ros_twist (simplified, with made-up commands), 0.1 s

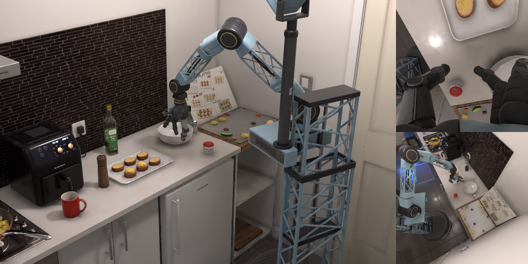R 543 427 148, 1 1 -100, 100 1 1, 55, tips 0 -40 176, 30 118 163, 0 38 178, -30 125 157. Camera -1778 1578 1354, 80 -43 -42, -48 -88 0

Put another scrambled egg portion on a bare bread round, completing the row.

twist: {linear: {x: 0.033, y: -0.246, z: 0.010}, angular: {x: 0.00, y: 0.01, z: -0.48}}
gripper: {position: 0.056}
thumb: {thumb_x: 0.000, thumb_y: 0.000, thumb_z: 0.000}
index: {index_x: 0.000, index_y: 0.000, index_z: 0.000}
middle: {middle_x: 0.000, middle_y: 0.000, middle_z: 0.000}
ring: {ring_x: 0.000, ring_y: 0.000, ring_z: 0.000}
